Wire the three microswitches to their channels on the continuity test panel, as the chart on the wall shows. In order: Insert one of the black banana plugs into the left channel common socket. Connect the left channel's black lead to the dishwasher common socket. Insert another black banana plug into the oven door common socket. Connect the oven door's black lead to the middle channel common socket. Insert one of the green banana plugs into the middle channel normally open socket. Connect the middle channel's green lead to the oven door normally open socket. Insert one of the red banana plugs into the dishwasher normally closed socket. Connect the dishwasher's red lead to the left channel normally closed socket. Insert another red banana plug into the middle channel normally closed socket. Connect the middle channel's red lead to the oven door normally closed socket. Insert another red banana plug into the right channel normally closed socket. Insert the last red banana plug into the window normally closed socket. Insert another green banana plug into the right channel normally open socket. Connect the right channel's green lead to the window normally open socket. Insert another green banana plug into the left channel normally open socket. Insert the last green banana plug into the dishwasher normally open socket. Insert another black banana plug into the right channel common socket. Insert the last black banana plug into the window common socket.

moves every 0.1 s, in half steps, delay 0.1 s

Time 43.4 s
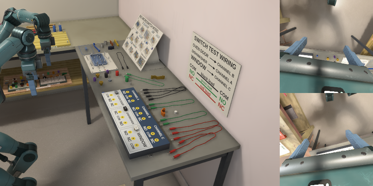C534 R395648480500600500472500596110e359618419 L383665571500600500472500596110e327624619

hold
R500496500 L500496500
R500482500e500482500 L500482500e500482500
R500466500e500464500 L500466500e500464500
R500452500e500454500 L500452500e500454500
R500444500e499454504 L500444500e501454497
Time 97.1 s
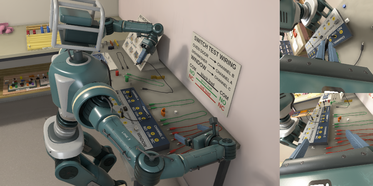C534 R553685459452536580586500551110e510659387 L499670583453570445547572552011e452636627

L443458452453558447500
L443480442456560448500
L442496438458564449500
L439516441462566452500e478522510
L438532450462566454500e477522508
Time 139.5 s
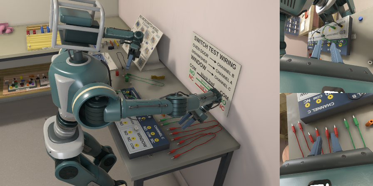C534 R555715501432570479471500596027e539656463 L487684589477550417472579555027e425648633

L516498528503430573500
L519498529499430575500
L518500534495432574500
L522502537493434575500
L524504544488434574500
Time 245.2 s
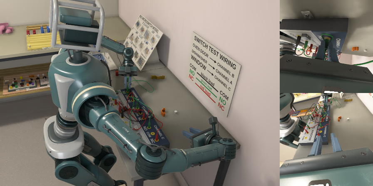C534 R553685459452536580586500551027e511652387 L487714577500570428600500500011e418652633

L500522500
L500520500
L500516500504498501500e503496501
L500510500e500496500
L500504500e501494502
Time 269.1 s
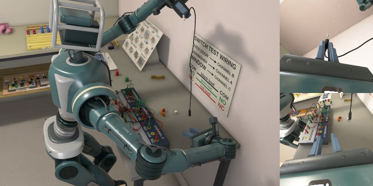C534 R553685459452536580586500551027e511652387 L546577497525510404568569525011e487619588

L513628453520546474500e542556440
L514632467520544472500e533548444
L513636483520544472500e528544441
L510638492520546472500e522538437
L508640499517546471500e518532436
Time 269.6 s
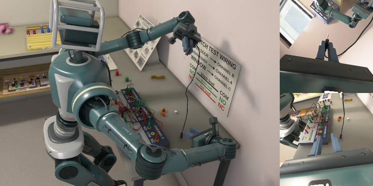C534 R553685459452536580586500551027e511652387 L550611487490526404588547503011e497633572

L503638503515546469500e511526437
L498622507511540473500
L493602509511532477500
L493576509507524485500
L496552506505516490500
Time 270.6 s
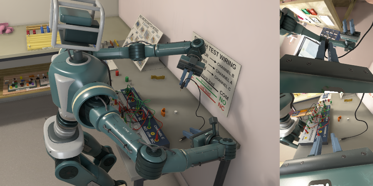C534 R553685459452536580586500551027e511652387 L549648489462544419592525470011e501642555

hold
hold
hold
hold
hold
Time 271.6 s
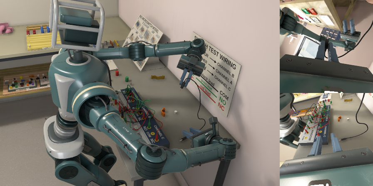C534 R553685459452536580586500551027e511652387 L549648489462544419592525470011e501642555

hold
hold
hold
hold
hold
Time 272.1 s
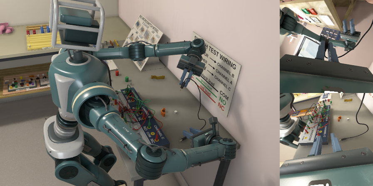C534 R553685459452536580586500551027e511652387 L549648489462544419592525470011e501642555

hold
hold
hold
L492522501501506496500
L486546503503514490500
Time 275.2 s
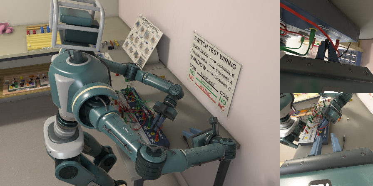C534 R553685459452536580586500551027e511652387 L521712489447558438577501436011e493681571

L500512500
L500520500
L500524500
L500522500
L499524498
L499526498
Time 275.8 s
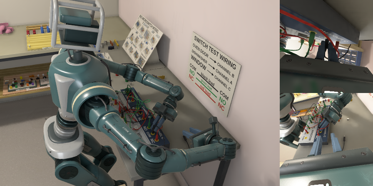C534 R553685459452536580586500551027e511652387 L521714489447557437577501436011e493682571

hold
hold
L500512500
L500506500
L500502500
L500498500
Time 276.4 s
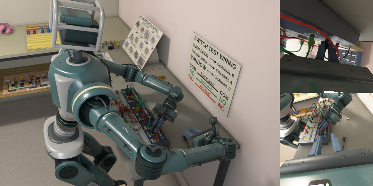C534 R553685459452536580586500551027e511652387 L521715489447558437577501436011e492683571

hold
hold
L500498500500500500516
hold
hold
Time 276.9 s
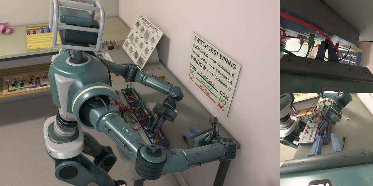C534 R553685459452536580586500551027e511652387 L521714488448558438577501436015e492682571

hold
hold
hold
L500500500
hold
L509490507e506486504
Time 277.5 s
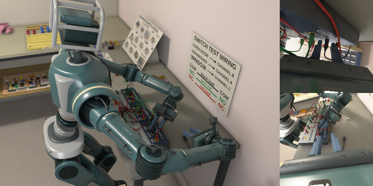C534 R553685459452536580586500551027e511652387 L521714489448558438577501436027e492682571

L526470520
L545442526
L560412519
L555398523501498502500
L537396538501494504500
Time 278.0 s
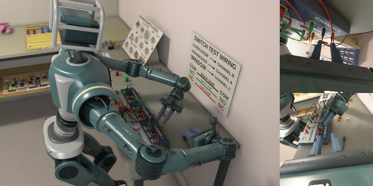C534 R553685459452536580586500551027e511652387 L531700493448558438577501437027e496674569

R504506511497502499500 L508418565509482514500e497462556
R511514530494506496500 L484448591519464529500e477484602
R516530550487514492500 L470474606526450544500e457502624
R521544565477522489500 L466488606528442554500e444508622
R522558568470526487500 L465492598529440558500
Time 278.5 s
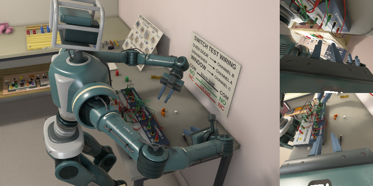C534 R556691468462546580590501543027e513652389 L529684516455555430589533469027e490667592

R523566564466530487500 L465494591528438560500
R520576557466530487500 L466496589527436563500
R519582546468526488500e524496519 L468498584524436566500
R515578535476520494500e525498523 L469498581522438568500e424484574
R511560524488512496500 L469498581521438571500e419476569
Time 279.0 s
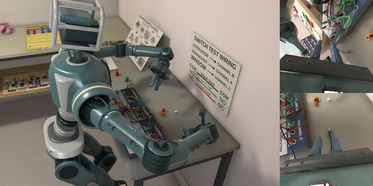C534 R561708481483568571597500523027e516651392 L521683536467551421563574521027e475666611

R505538513 L471498580517438572500
R501518504 L473498578515438573500
L473498578512440574500
L473500578510440575500
L473502580505440575500
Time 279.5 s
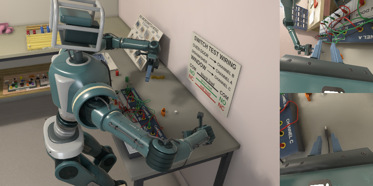C534 R562715484487571570598500519027e519652395 L513683559485545412478585548027e449661628

L474500582503442575500
L475502583499444575500e422478519
L473502586497444575500
L473504590495446574500
L472504595491448571500
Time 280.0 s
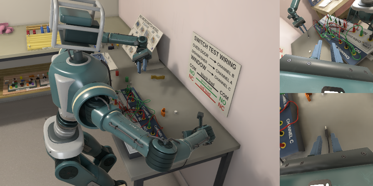C534 R562715484487571570598500519027e519652395 L506683581503540408413547517027e429656633

L470506600490452567500
L467508605489456563500
L469506598488466551500
L475506579493480528500
L483504548498494511500
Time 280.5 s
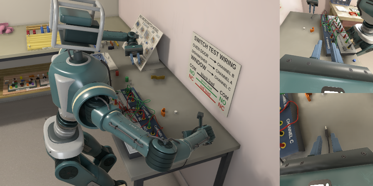C534 R562715484487571570598500519027e519652395 L498685606517536408402501482027e418655633

hold
L499500503500500500500
hold
L500500500
R498506505
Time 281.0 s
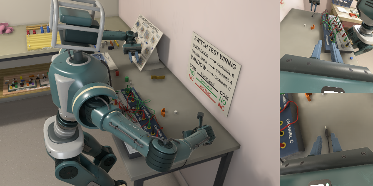C534 R562715484487571570598500519027e519652395 L497685609517536408402500481027e418655633

R496516514
R494528524
R496534529
R494534525
R496528518
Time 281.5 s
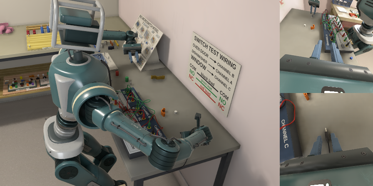C534 R561722489487571570598500519027e523655398 L497685609517536408402500482027e418655633

R497522510
R499516503
R500510500
hold
R500504500498500501500
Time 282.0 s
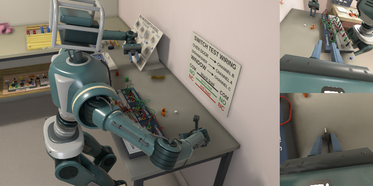C534 R560725491487570570598500519027e523656400 L497685609517536408402500482027e418655633

hold
hold
R500504500500500500473
R500502500
hold
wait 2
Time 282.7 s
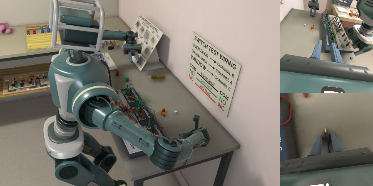C534 R560725491486571570598500519023e523656400 L497685609517536408402500482027e418655633

hold
hold
hold
hold
R501474497
R501442496501494496500
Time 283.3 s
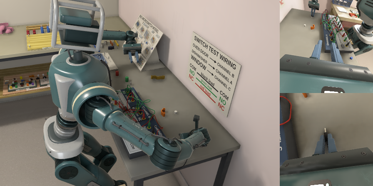C534 R560725491486571569598500519010e523656400 L497685609517536408402500482027e418655633

R495412487503472480500e484468478
R487404477508446463500e481472477
R482410468514430455500e479480478
R480420461516424450500
R474432456520420448500
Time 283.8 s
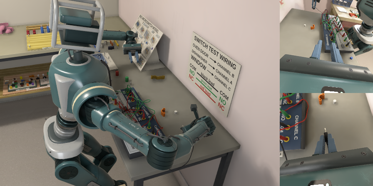C534 R558703485479571567580473553010e518650393 L497685609517536408402500482027e418655633

R467444456522418448500
R461454457524418447500
R455462459526418448500
R450470461529418449500
R447476464531416451500
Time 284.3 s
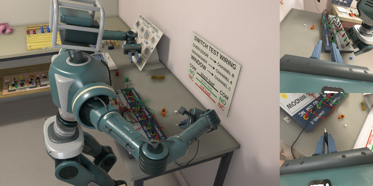C534 R549691475467571563515438577010e513650389 L497685609517536408402500482027e418655633

R444482467533416450500
R441488470536416451500
R438492475536418453500
R438496480539418454500
R435498485542418457500
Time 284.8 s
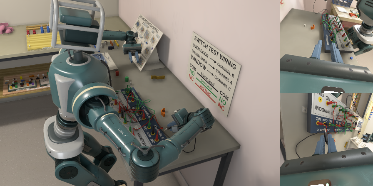C534 R533686466454571554433433531010e504651383 L497685609517536408402500482027e418655633

R433498490543418459500
R431500497543418461500
R429504504543418461500
R426514514547420464500
R428528519546424469500
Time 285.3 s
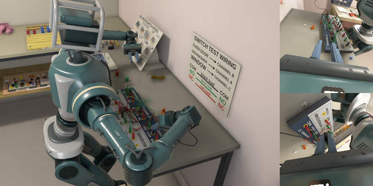C534 R515687465443571543420465451010e501651381 L497685609517536408402500482027e418655633

R436556518543430472500e510502505
R448578516538440476500e518506508
R467578510524462485500e513508506
R482564502
R493534498
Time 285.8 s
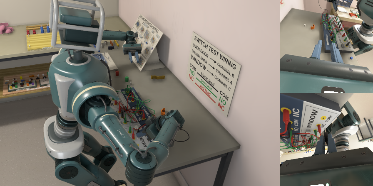C534 R502701468438570535450499413010e504653382 L497685609517536408402500482027e418655633

R497512499
hold
hold
hold
hold
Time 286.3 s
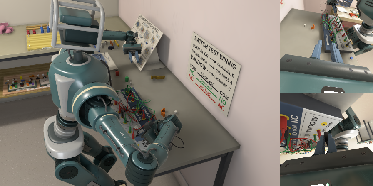C534 R501706468438570535451500413010e504653382 L497685609517536408402500482027e418655633

hold
hold
hold
hold
hold
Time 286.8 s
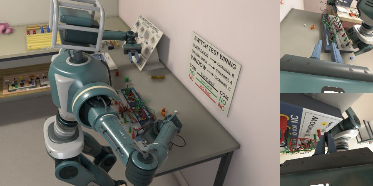C534 R501706468438570535451500413010e504653382 L497685609517536408402500482027e418655633

R500508500
R500514500
R500516500
R500514500
R500512500
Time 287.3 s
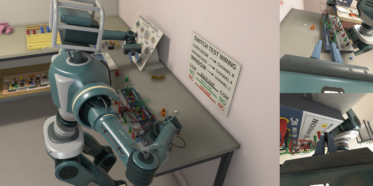C534 R501708468438570535451500413010e504654383 L497685609517536408402500482027e418655633

R502512499
R502512499
R500510500
hold
hold
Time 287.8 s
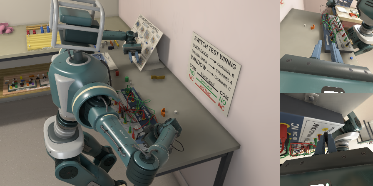C534 R501710468438570535451500413010e505654383 L497685609517536408402500482027e418655633

R499504498
hold
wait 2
R499512498
R499520498
R499522498
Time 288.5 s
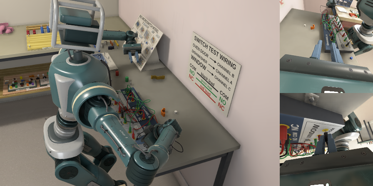C534 R501712468438570535451500413010e505654383 L497685609517536408402500482027e418655633

R499522498
R499524498
R499524498
R499520498
hold
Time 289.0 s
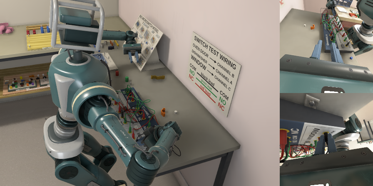C534 R501713468437569536451500413010e505655383 L497685609517536408402500482027e418655633

R499514498
R499506498
R499502498
R499498498
hold
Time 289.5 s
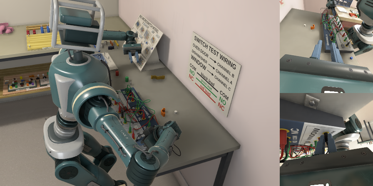C534 R501713468438570535451500413010e505655383 L497685609517536408402500482027e418655633

hold
R499498498500500500517
hold
hold
hold
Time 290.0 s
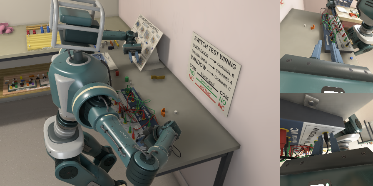C534 R501713468438570535451500413025e505655383 L497685609517536408402500482027e418655633

hold
hold
hold
hold
R509488497
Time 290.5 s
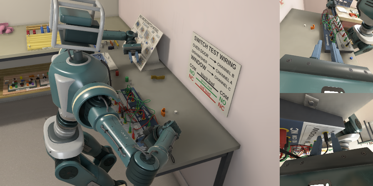C534 R501713468438570535451500413027e505655383 L497685609517536408402500482027e418655633

R527468486
R543442476
R553414470
R550398474496506506500
R540398481489518510500
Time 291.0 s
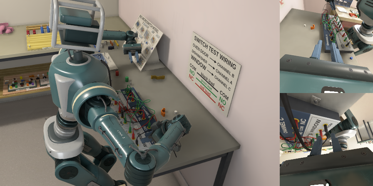C534 R510699463438570535450500413027e503653382 L497685609517536408402500482027e418655633

R531416487476536521500
R531444491462556535500
R531470493452570545500
R532484495451574547500
R532490495450572550500
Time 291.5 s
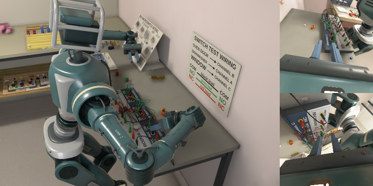C534 R519683460437565543424462447027e503651382 L497685609517536408402500482027e418655633

R531496497451572554500
R531498497450570556500
R529498498450568556500
R529500498451568560500
R530500500452566562500e500494500 Le501500502
